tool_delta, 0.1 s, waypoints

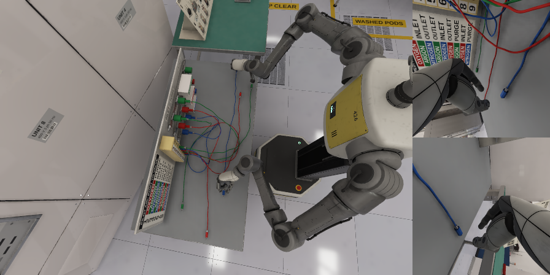R 137 1056 856, 10 70 71, -99 0 14, 11, tips 15 31 135, 16 70 136, 6 47 80, -11 43 71. L 22 1056 33, -9 70 -71, 99 -1 -13, 11, tips 15 -31 134, 16 -70 135, 7 -47 80, -11 -44 71. Base. Camera 1877, -7 95 31, 100 7 0

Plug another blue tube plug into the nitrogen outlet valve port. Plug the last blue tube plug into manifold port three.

R507500508500494500501t500500500i500499500m500500500r500500500 L507500507501494500501t500501500i500500500m500500500r500500500 B500500500
